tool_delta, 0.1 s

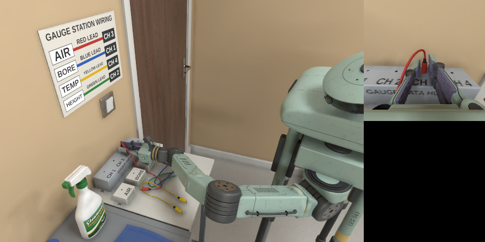R -255 690 854, -94 6 33, 33 -3 94, 19. Base. Camera 780, 0 54 84, 100 0 0

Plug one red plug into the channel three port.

R500500500500500500509 B500500500
